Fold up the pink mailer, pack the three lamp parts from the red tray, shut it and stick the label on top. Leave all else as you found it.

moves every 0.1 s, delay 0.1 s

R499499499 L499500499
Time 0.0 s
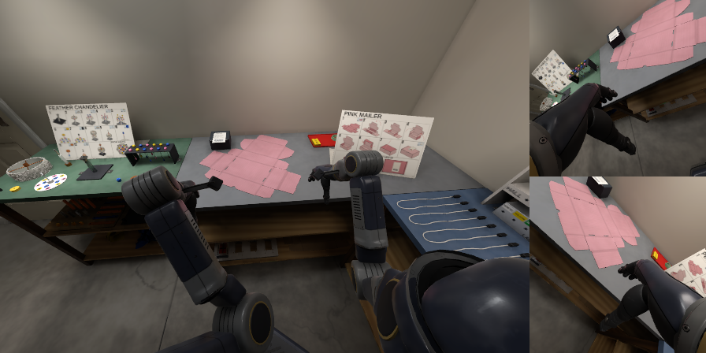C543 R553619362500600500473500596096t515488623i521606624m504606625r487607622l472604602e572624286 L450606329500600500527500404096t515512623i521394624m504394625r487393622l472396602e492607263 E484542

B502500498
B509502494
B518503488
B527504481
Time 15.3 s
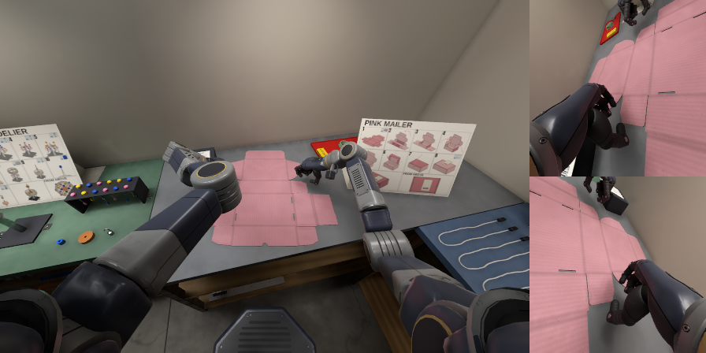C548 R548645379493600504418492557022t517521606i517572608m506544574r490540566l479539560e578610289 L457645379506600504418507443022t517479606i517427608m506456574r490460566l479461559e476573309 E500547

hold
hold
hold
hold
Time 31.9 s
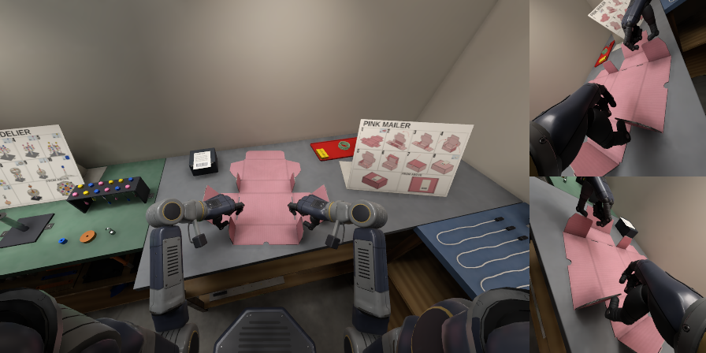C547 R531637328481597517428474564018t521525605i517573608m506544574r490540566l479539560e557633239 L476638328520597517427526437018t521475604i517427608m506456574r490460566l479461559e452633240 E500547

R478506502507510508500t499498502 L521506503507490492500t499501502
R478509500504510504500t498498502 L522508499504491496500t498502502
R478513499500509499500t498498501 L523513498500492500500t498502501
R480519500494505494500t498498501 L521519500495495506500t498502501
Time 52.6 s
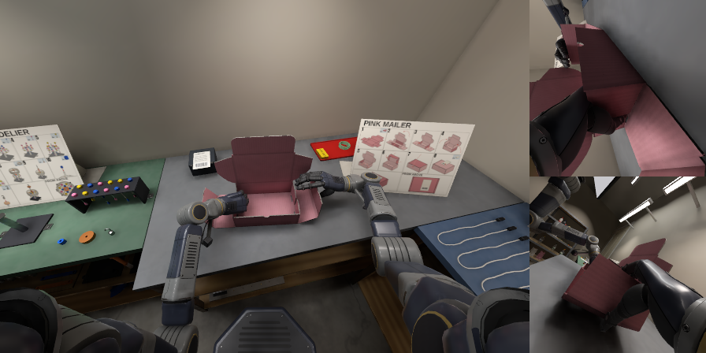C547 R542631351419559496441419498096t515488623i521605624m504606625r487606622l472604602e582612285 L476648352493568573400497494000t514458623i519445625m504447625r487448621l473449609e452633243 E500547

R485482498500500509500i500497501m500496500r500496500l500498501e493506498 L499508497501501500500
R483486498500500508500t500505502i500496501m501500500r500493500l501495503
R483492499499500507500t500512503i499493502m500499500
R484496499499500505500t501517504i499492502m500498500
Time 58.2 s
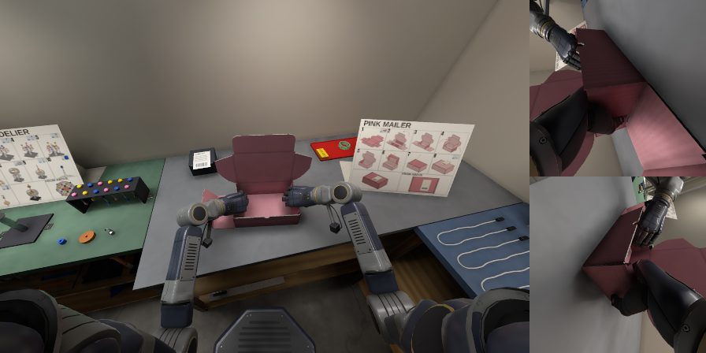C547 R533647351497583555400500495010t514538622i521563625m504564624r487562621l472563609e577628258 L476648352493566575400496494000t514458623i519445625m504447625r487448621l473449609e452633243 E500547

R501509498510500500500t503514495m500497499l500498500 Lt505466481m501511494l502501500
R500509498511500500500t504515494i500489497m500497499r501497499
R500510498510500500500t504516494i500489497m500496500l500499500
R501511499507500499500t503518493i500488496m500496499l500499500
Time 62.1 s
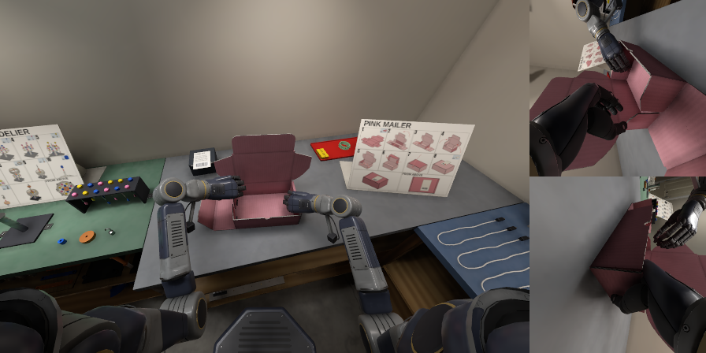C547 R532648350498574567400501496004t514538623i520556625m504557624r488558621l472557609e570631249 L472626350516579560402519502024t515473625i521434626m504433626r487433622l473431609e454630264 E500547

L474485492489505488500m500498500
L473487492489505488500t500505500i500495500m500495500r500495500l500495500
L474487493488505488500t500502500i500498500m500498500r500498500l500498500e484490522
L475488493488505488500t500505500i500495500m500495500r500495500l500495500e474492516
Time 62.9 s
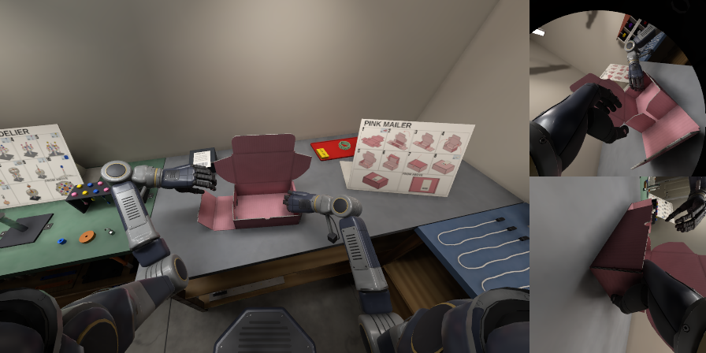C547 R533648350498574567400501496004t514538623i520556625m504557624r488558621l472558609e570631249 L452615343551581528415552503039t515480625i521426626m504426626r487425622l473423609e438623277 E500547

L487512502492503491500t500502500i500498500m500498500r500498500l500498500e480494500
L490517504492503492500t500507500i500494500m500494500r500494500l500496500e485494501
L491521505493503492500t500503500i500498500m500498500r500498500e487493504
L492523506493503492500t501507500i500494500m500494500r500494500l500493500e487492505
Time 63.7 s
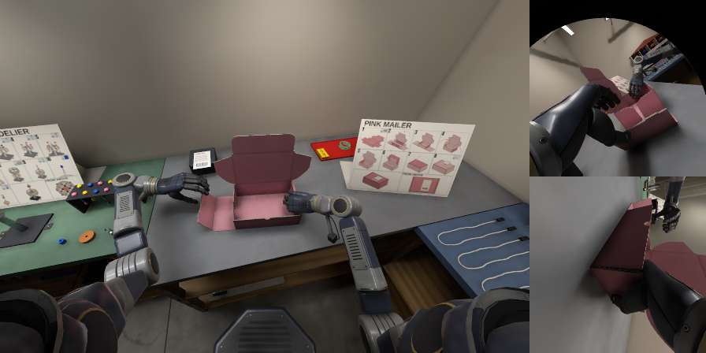C547 R533648350498574567400501496004t514538623i520556625m504557624r488558621l472558609e570632248 L444629345572569505431572495061t515492625i521415626m504415626r487415622l472412609e423617279 E500547

L501499499
hold
hold
L502500500
hold
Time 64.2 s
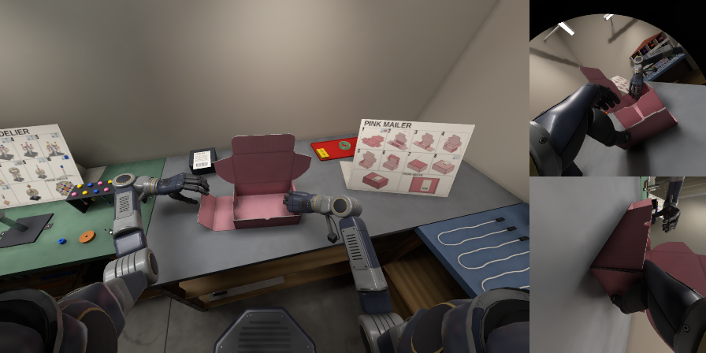C547 R533648350498574567400501496004t514538623i520556625m504557624r488558621l472558609e570631248 L444629345572569505431572495061t515492625i521415626m504415626r487415622l472412609e423617279 E500547

hold
hold
L512516497500499500500t500503500i500496500m500496500r500496500e502506491
L523532495500498500500t500504500i500495500m500495500r500495500l500497499e507513484
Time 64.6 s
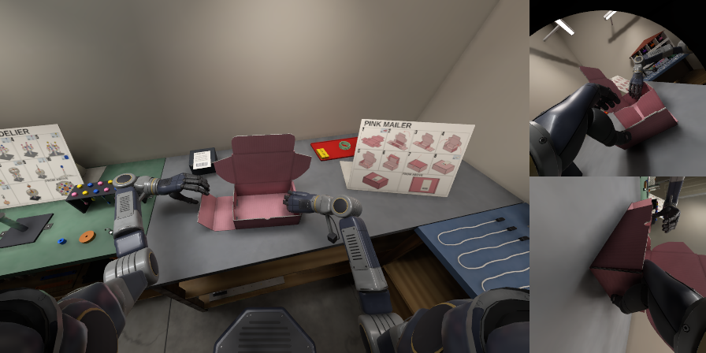C547 R533648350498574567400501496004t514538623i520556625m504557624r488558621l472558609e570631248 L446632345572569505431572495063t515492625i521414626m504414626r487414622l472412609e423618277 E500547

L524532496500498500500t500506500i500494500m500494500r500494500l500495499
L521523499r500496500l500495499
L517512500t500505500i500495500m500495500r500495500l500495498
L512502500t500505500i500495500m500495500r500495500l500496498
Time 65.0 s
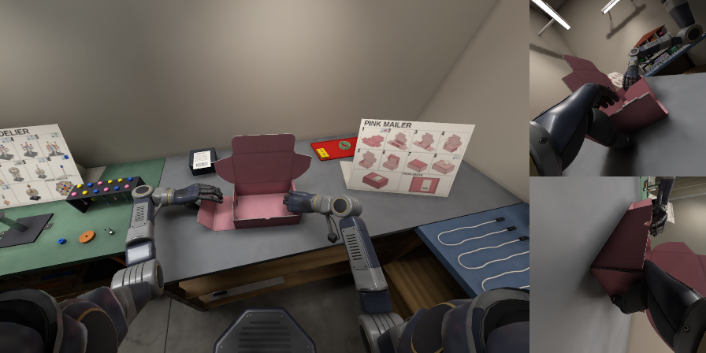C547 R533648350498574567400501496004t514538623i520556625m504557624r488558621l472558609e570631249 L455642344572569506431572494075t515498625i521408626m504408626r487407622l473407608e427622274 E500547

L509498500t500506500i500495500m500495500r500495500l500496498
L509498500500499500500t500507499i500495499m500495499r500495500l499494497
L507495500500499499500t500507499
L506491500500500498500t500507499i500496500m500496500r500496500l499494497
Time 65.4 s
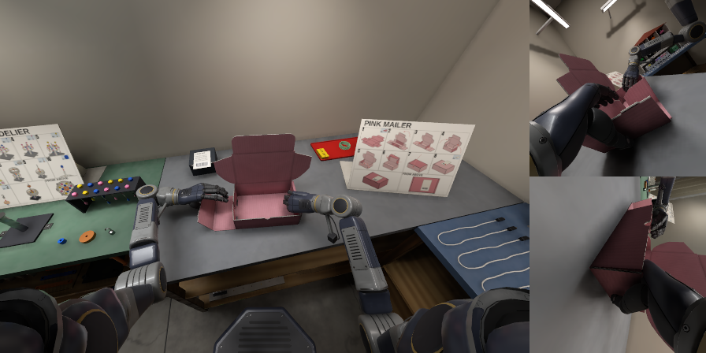C547 R533648350498574567400501496004t514538623i520556625m504557624r488558621l472558609e570631249 L457641344571570507431572493087t515505624i521402625m504402625r487401622l473405607e429623273 E500547

L506484500500500497500t500505499l499494497
L507479499501500497500t500503499i500497500m500496500r500497500l499494497
L509477500t500501500i500498500r500497500l499494497
L512475501500500497500t501500500i500497499m500496500r500496500l499494497
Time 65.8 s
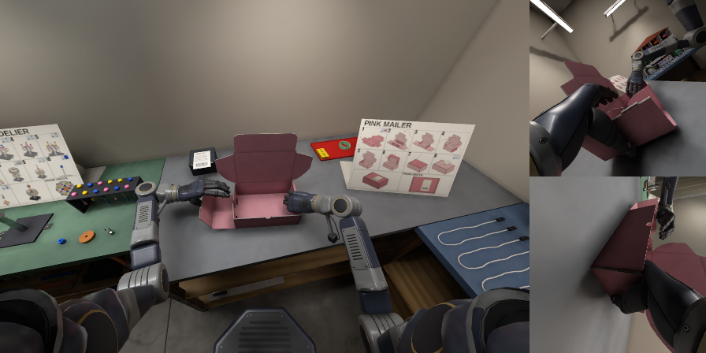C547 R533648350498574567400501496004t514538623i520556625m504557624r488558621l472557609e570631248 L460632345574567507433574494096t515516622i521397625m503397625r487397622l472401605e430623272 E500547

L516475501500500495500
L519477501501500494500t501495501i500497499m501497500r500497500l500496498
R499506499 L521480501501500493500t501493503
L522483501500500492500t501492503
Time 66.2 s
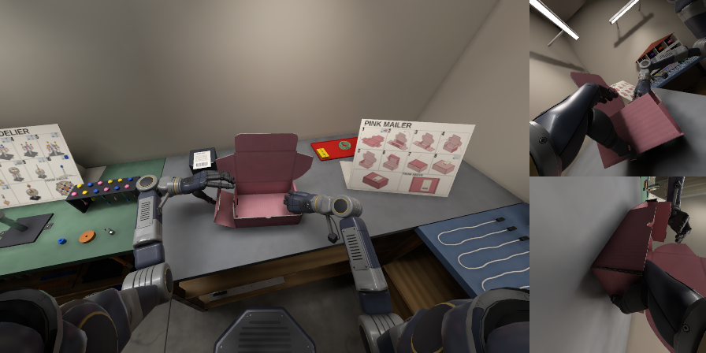C547 R533648350499574567400501496004t514538623i520556625m504557624r488557621l473557609e570631248 L468622345579561508439579494096t515517621i521395625m504394625r487393622l472396602e433624273 E500547

L522488501500501493500t502492503
L517494501501500495500t501492502
L501501499500500498500
L484507498500500501500
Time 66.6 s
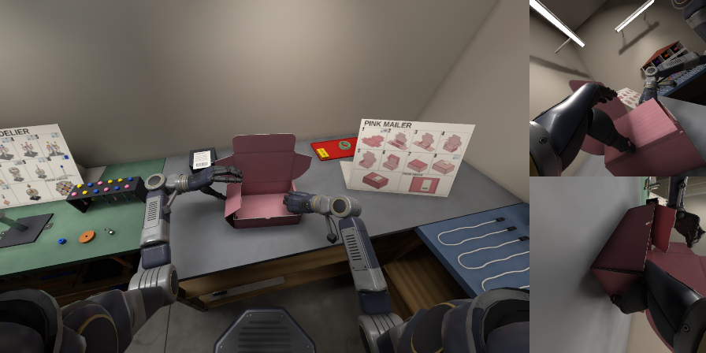C547 R533648350499574567400502497004t514538623i520556625m504557624r488558621l473557609e570632248 L473618346582556508444583495096t516510623i521394624m504394625r487393622l472396602e435625272 E500547

L475513497500500503500
L475518497t500499500
L479522497500500502500
L484524498500500503500
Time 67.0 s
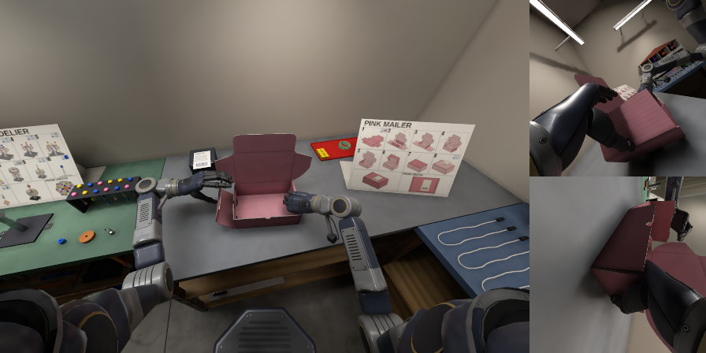C547 R533648350499574567400502496004t514538623i520556625m504557624r488558621l473557609e570632248 L462626345580559508441581494096t516508624i521394624m504394625r487393622l472396602e432623273 E500547

L492521499
L499517499500500502500t499503500
L508511500t499504500
L515505501t499504499
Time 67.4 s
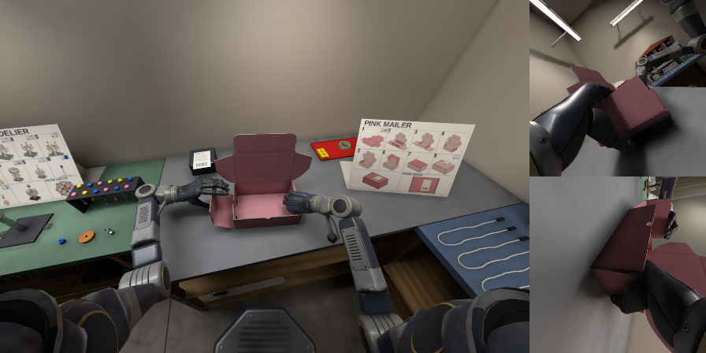C547 R532648350498574567400501496004t514538623i520556625m504557624r488558621l473557609e570632248 L460634344579561508439579494096t515510624i521394624m504394625r487393622l472396602e431623273 E500547

L516494501500500498500
L514483501500500495500t500498500i500501500r501502500l500501500
L513480500501500493500t500498501m500501500e503501498
L514482500501500491500t500496502i500503501m500504500r500504500l500502501
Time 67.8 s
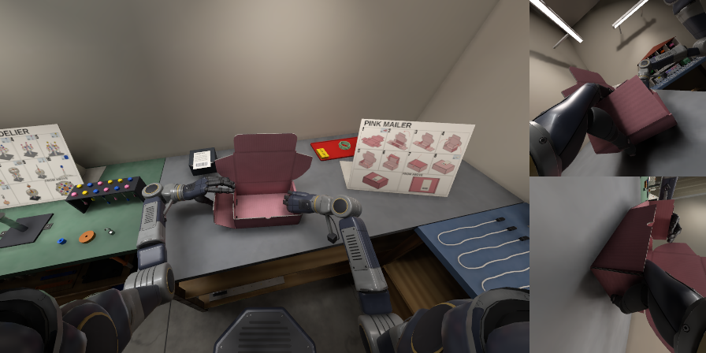C547 R532648350498574567400501496004t514538623i520556625m504557624r488558621l473557609e570632248 L467629345583556508444583495096t515512623i521398625m504394625r488395622l473399604e433624272 E500547

L516487501501500491500t500493502m500501500r500506500l499502501
L517492501501500493500t500490502i500501500m500501500
L516496501500500495500t500491502
L513500501500500497500t501492501i500501500m500502500r500502500l500499500
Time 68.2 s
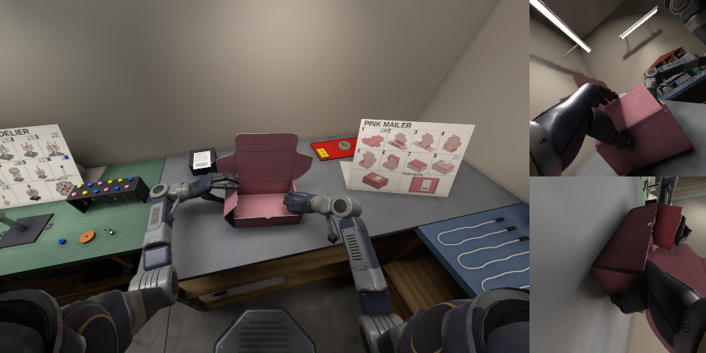C547 R533648350498574567400501496004t514538623i520556625m504557624r488557621l473557609e570632248 L473624346588547508453588496090t514505625i521403627m504396625r488400622l472403606e436625272 E500547

L508502500t501494501
L503502499i500497499
L501502499t501495501i500498499m500502500r500501500
Lt501494501i500498499r500501500
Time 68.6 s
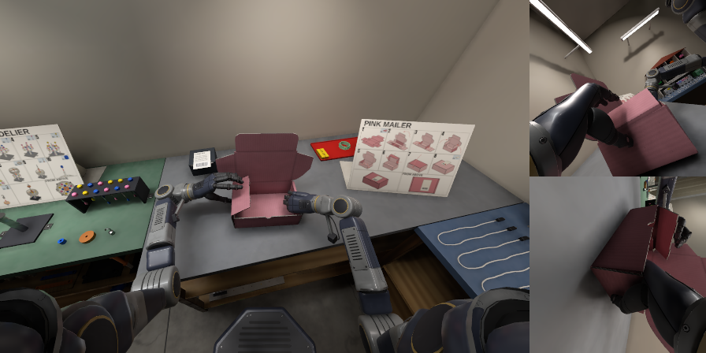C547 R533648350498574567400501496004t514538623i520556625m504557624r488557621l473557609e570631248 L475625346588546508454589496084t515501625i521405627m504398625r488401622l472402606e437625272 E500547

Lt501494501i500499500l500501500
Lt501493500m500502500r500501500
Lt501493500i500499499
Lt501493501i500501500
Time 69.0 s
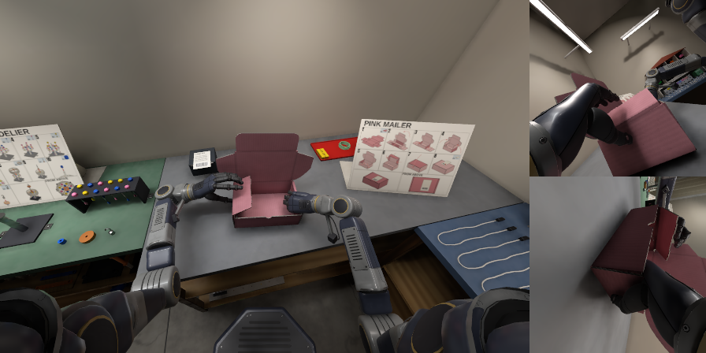C547 R533648350498574568400501496004t514538623i520556625m504557624r488557621l473557609e570632248 L475625346588546508454589496077t515495626i521406628m504400625r488403622l473403606e437625272 E500547

Lt501491500i500504499m500503500
Lt501491500i500504500m500504501r500503500l500502501
L501501499t501491499i500504499m500504500
L501502499t501491499i500504500m500504500r500504500l500503502
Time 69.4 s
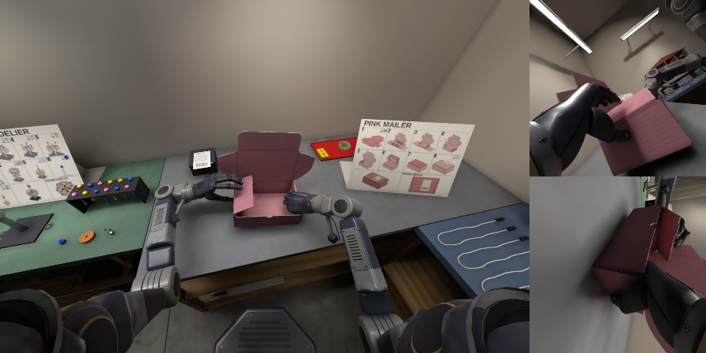C547 R533648350497573568400501496004t514538623i520556625m504557624r488557621l473556608e570632248 L475625346588546508454589496067t515489626i521410627m504403626r488404622l472404606e437625272 E500547

L501502499500500501500t501489498i500506499m500505499r500504500l500503502
L501502500500500502500t501487498i500508499m500508500r500506500l500505502
L501503500499500503500t501488497i500510498m500510499
L502503499499500504500t500512500i500498499m499506500r500506500l500505501
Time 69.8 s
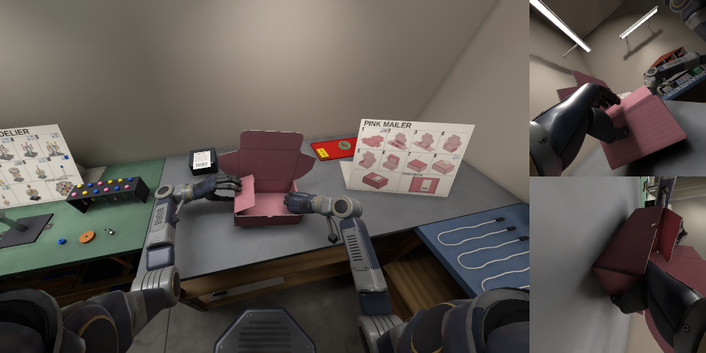C547 R533648350497573568400500495004t514538623i520556625m504557624r488557621l473556608e570632248 L475627346587549508452587495046t515478624i521420626m505412625r488411622l472409609e436625272 E500547

L504502499499500509500t500518500
L505502500499500514500i500497500m500503500r500505500
L505503500499500516500t500509499m500503500l500503500
L505504500498500517500t500493500i500503500m500501500r500506500l500507500
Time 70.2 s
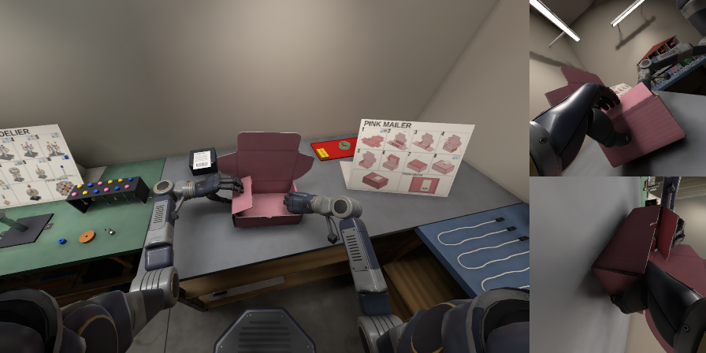C547 R533648350498573568400501496004t514538623i520556625m504557624r488557621l473556608e570632248 L476629346577564507436577494063t515495624i521417625m504417625r488416622l473413609e436625271 E500547

L505505500498500518500t501488500i500503500l500506500
L505505500499500518500t501488500
L505505500499500518500t500492500i500503500m500501500r500502500l500502500
L505505500498500518500t500494500i500505500m500503500r500503500l500503500
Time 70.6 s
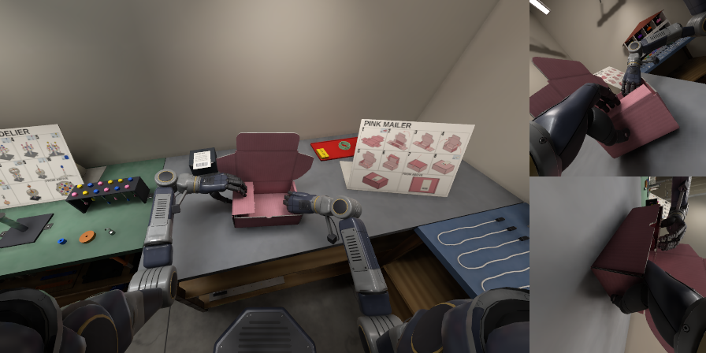C547 R533648350499573568400501496004t514538623i520556625m504557624r488557621l473556608e569632248 L477632346559581505420559493051t516485624i521419625m504417625r488421622l473419609e435625272 E500547

L505506500498500518500i500505500r500503500
L505507500498500518500t500496500i500505500m500504500r500504500l500503500
L505507500498500518500t500496500i500505500m500503500r500504500l500503500
Rt505531484r500499500 L504507500500500517500t500495500m500503500l500503500
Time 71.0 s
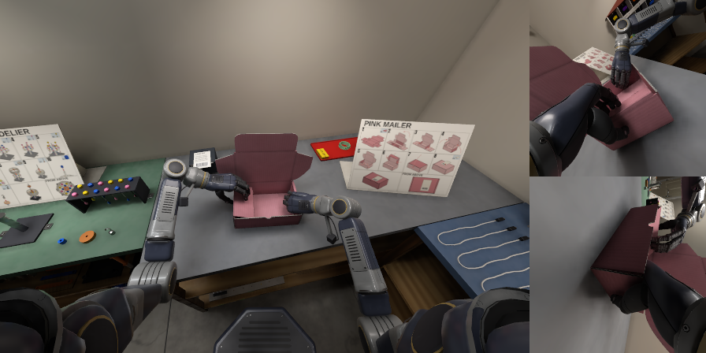C547 R533648350499573568400502497004t514538623i520556625m504557624r488557621l473557608e570632248 L478635346531595502405531491042t516480624i521425625m504421625r488425622l473423609e434623276 E500547

L502508498505499514500t500495499i500504500m500503500r500503500l500503500
L501508497511499511500t499494499m500503500r500503500l500503500
L501508496514499510500i500503500m500503500r500503500l500503500
L500508496514499509500i500503500m500503500r500503500l500503500
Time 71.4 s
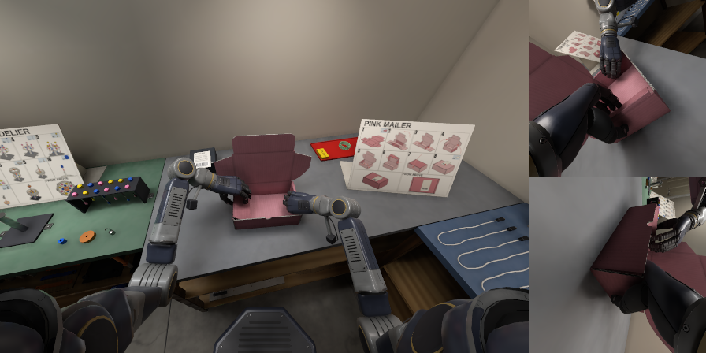C547 R533648350500573568400503498004t513537623i520556625m504557624r488558621l473557609e569632248 L477638346513598516401514492035t515477624i521428625m504425625r488429622l472427609e435625272 E500547

L499509497514499507500t500496500i500504500
L499509497515499505500t501495500m500502500r500502500l500502500
L499509497515499505500t501494499i500505499m500503500r500502500l500502500
L498508497513499505500t501493499i500506499m500503500r500503500l500503500
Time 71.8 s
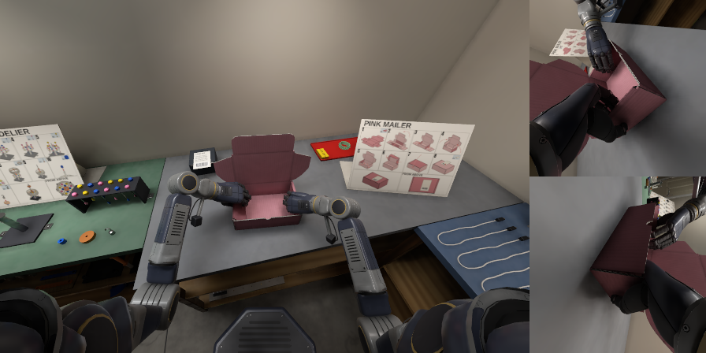C547 R532648350500573568400502497004t513537623i520556625m504557624r488558621l473557609e569632248 L476642345504594535401507493030t515474624i520430625m504427625r488431622l472429609e437628264 E500547

L498507499510499504500t500493499i500507499m500504500l500503500
L498507500508499504500t500493499i500507499r500502500
L497508501507498504500t500492498i500509498m500503499r500502500l500502500
L496508502506498504500t501491498i500510498m500503499r500502500l500502500
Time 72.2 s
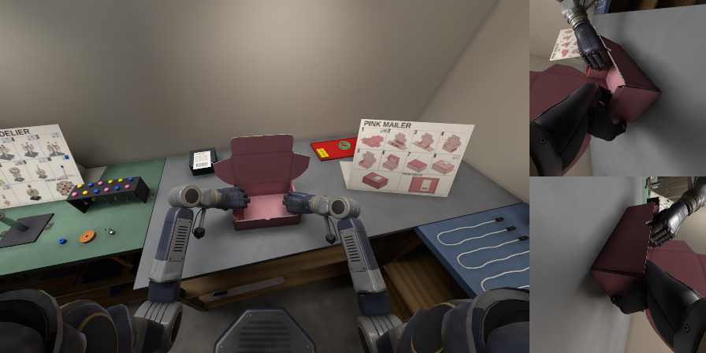C547 R532648351500573568400503497004t513537623i520555625m504557624r488558621l473557609e569632248 L475644346498587549400502492023t515469623i521431625m504431625r488434622l472432609e441631255 E500547

Lt501491498i500511498l500502500
Lt501492498i500511498m500502500r500502500
L498503501t501491497i500512497m500503499l500502500
Lt502489497i499512497m500503500
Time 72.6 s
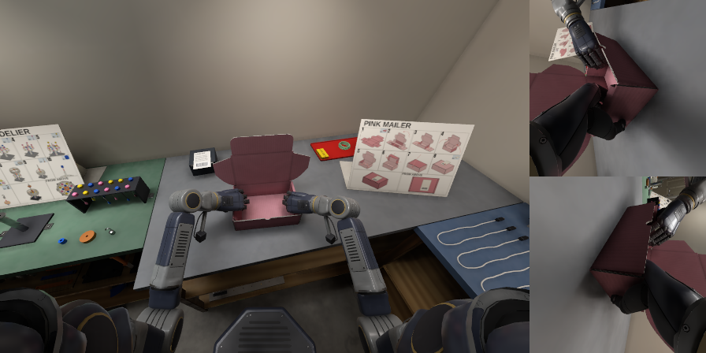C547 R532648351500573568400503497004t513537623i520555625m504557624r488558621l473557609e569632248 L475645346496585553400500491017t515466623i521434625m504434624r488437622l472435609e442632252 E500547

Lt502488496i499513496m500503499r499501500
L499504501t502488496i499514496m500503499l500501500
Rt506532484r500497499 L499506501501499500500t502486496i500515496m500504499r500502500
L499508501t503486495
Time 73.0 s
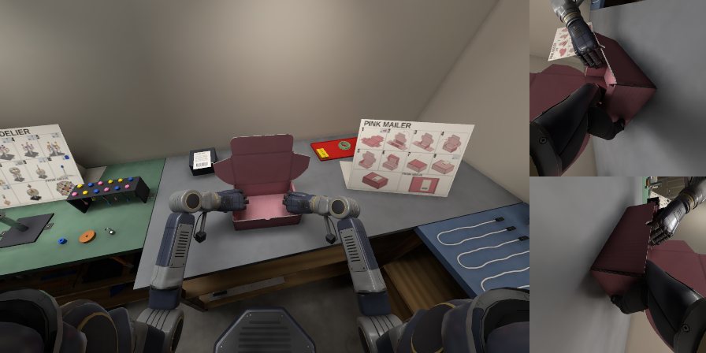C547 R532648351500573568400503497004t513537623i520555625m504557624r488558621l473557609e569632248 L474645346495584554400500491013t514464622i521436624m504436624r487438622l472436609e443632251 E500547

L500509501500500501500t504485495i500514496m500504499l500501500
L500510501503500501500t504484494i499513496r500501500
L501510500508500501500t504483494i499512496m500503499r500501500l500502500
L501510499511500501500t504482493i499512496r500501500
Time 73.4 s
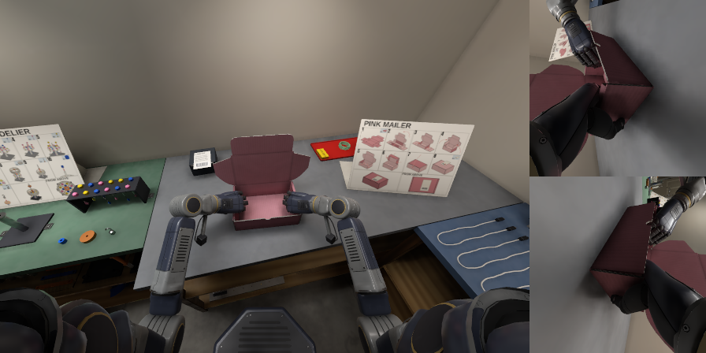C547 R532648351500573568400503497004t513537623i520555625m504557624r487558621l473557609e570632248 L474647346494580560400500490007t514462622i521440624m504439623r488439622l472437609e445633247 E500547

L501510499511500502500t505481493i500512496m500503500r500501500
L501511499508500502500t504478491r500502500l500501500
Lt503476490i499512496m500503499l500501500
Lt503475489i499512496m501504499r500502500l500502500
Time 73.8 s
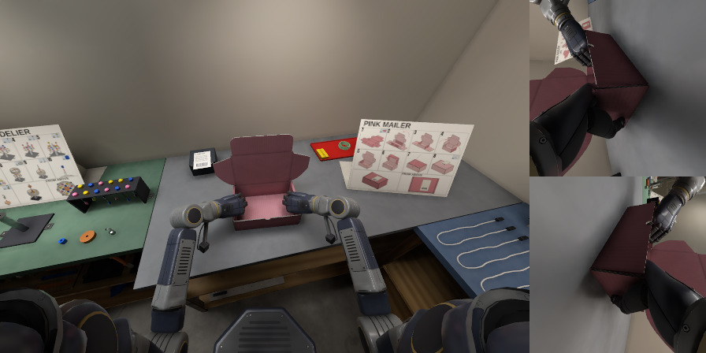C547 R532648351500573568400503497004t513537623i520555625m504557624r487558621l472557609e569632248 L473647346491574566401499488004t515461622i521443624m504441623r488441622l472439609e447633242 E500547

L502512500504503500500t504474488i499513495r500505498l500502500
L502512500t504473487i499514494m500505498
Lt504472486i499515494m500505498r501505498
Lt504471485r501505498
Lt504476489i500512496m500503499r501504499
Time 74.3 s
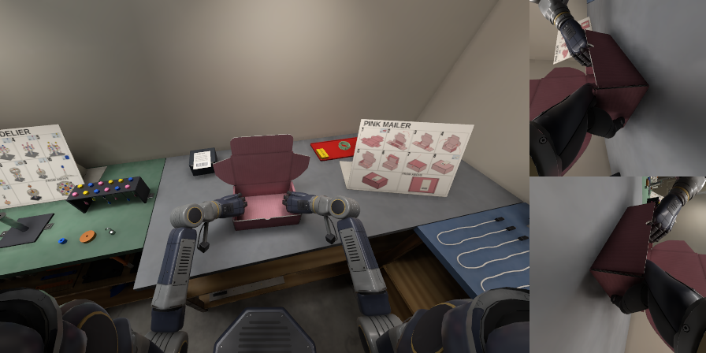C547 R532648351500573568400503497004t513537623i520555625m504557624r487558621l472557609e569632249 L474647346491574566401499488003t515461622i521443624m504442623r488442622l472441609e447633242 E500547

L502513500t503482493i499508497m500501500r500503499
L502515500t502487495i499506498
L502516500t502490497i499504499m500500501r500502499
L501518500t502492497i500503499m500499500
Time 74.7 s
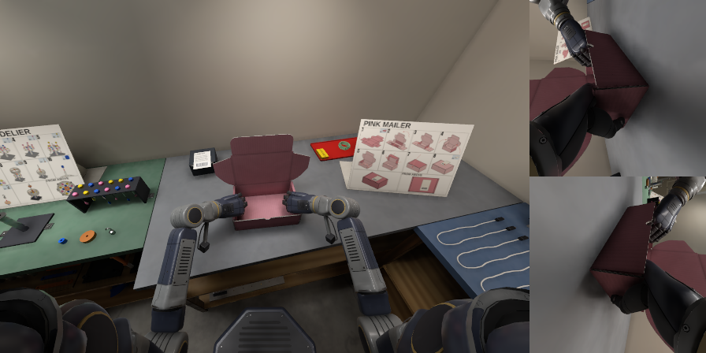C547 R532648351500573568400503497004t513537623i520556625m504557624r487558621l472557609e569632249 L474647346492574566401499488005t514462623i521443624m504442624r487442622l472441609e447633242 E500547

L501520500t502493498i500502499m500499500
L501519500t502494498m500499500
Lt502494499i500501500m500499501r500501500
Lt502495499m500499501
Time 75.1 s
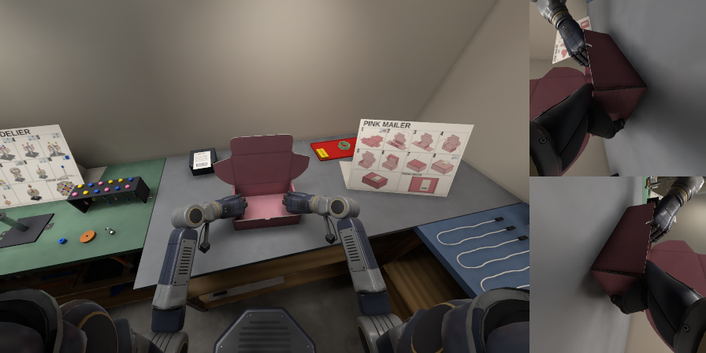C547 R532648351500573568400503497004t513537623i520556625m504557624r487558621l472557609e569632249 L474648346491575566401499488007t514464623i521443624m504441624r488443621l472441609e447633242 E500547

hold
Lt502495499m500499500
Li500501500
Lt502495499
R502505501502496503500t506526488i500489496m500497499 L500514500t502492498m500501500r500502499
R502503502502495503500t505522491i500491497m500498499r500498499 L500511499505502500500i500502499
R502501502502494503500t504519493i500493498m500499500 L501506498t502490497i500504499m500502499l500502500
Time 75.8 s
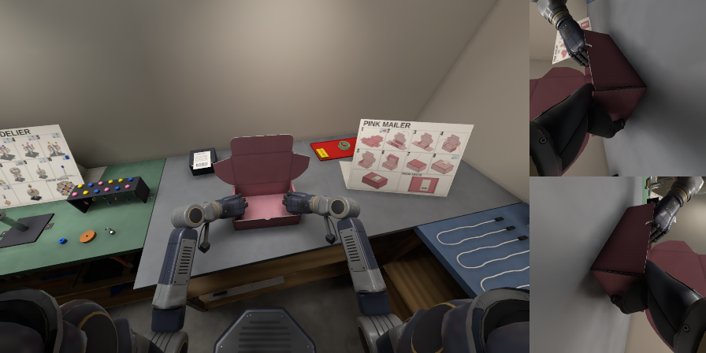C547 R532648351499573568400502496004t514537624i520556625m504557624r487558621l473557609e570632249 L474648346492575566401499488008t514464624i521443625m504440625r487443622l472441609e447633242 E500547

R502500503502493503500t503517494i500494498r500499500 L501502497
R500500506502492503500t503515494i500495498m500501500l499500500 L500501496505499499500
R495500510502490503500t502514495i500496498 L497501495505495499500m500501500r500501500
R492500513501489503500t502513495 L494502495504494500500
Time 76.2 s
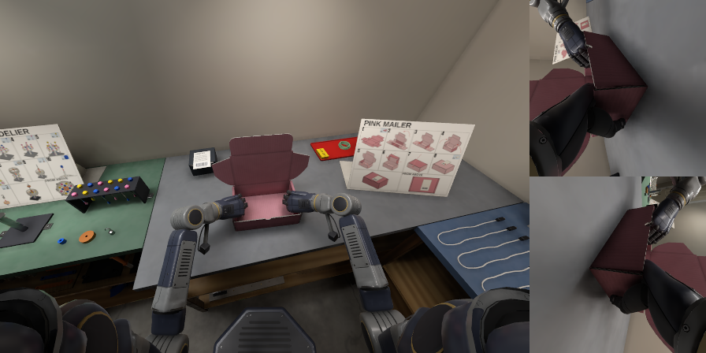C547 R531648352494573568401502489006t514536624i521556625m504558624r487557621l472557609e573630253 L474647345489574566401499485007t515464624i521443625m504441624r487443621l472443609e449633238 E500547

R490501514500488502500t502513496m500499500l501500500 L493503496503493500500
R489502514500489502500t502512496i500496499 L493503496502493499500
R488501514501489502500i500497499 L493503495502493499500t500490497
R488501514501489502500l500501500 L493503495502492499500
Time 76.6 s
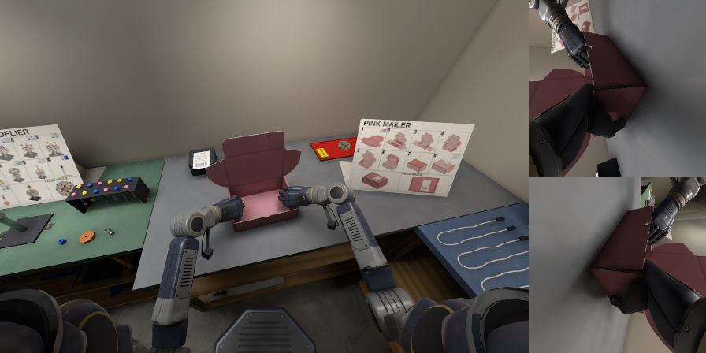C547 R526648358484573567403502475006t515536624i521556625m504558624r487557621l473557609e579626264 L470647343480573565404499473006t515464624i521443625m504442624r487444622l472443609e451633233 E500547

R488502513500489502500t501512496 L493503496502493499500
R488501513500489502500 L494503496502493500500
R487501514501489502500 L494503496502493500500
R487501514501490502500l500501500 L494503497502493499500
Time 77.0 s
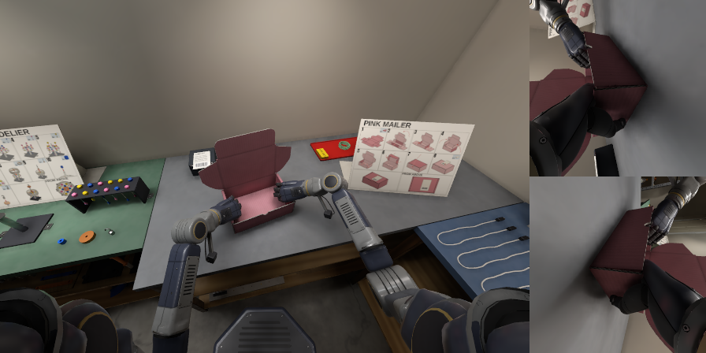C547 R521648364475573564408502462006t515536624i521556625m504557624r487557621l473558609e580620275 L467647341471573562409498459006t515464624i521443625m504442624r487443622l472443609e453632229 E500547

R487502514500490502500 L494503497502493500500t499490497
R490501511500491502500 L496503497502495500500
R495501505
Rl499501500
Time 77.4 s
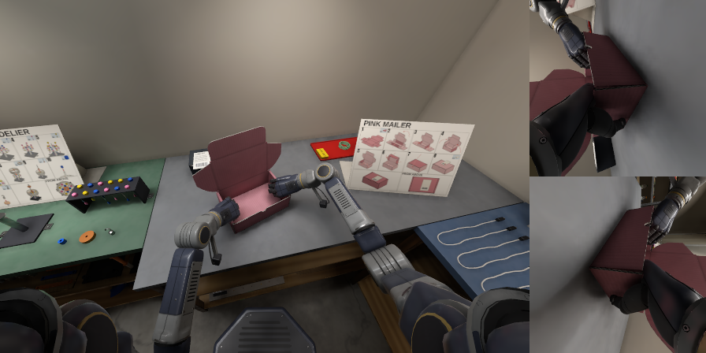C547 R516648368468573560412502452006t515536624i521556625m504558625r487557621l473559609e579616282 L465647340465573558414499450006t515464624i521443625m504442624r487443622l472443609e454632227 E500547

hold
hold
R499501502500497502500t500506499i500499500 L501503498502500500500t499495498i500501499
R498500503500495502500t499500500i500499500l501499500 L502502496502498500500t501500500i500501500r500501500
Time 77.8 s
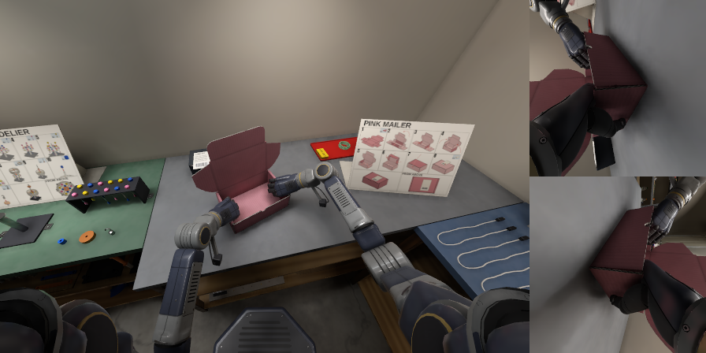C547 R515648369468573560413502451006t515536624i521556625m504558625r487557621l472560609e579616283 L465647340464573558414499448006t515464624i521443625m504442624r487443622l472443609e454632227 E500547

R499500503t500499500i500502500m500502500r500502500l501501500 Lt500502500i500499500m500498500r500498500l500498500
Rt500498500i500503500m500503500r500503500l500503500 Lt500503500i500497500m500497500r500497500l500497500
Rt500497500i500504500m500505500r500505500l500505500 Lt499503500i500495500m500495500r500495500l500495500
Rt500493499i500507500m500507500r500508500l500508500 Lt499506500i500492501m500494501r500490500l499490500
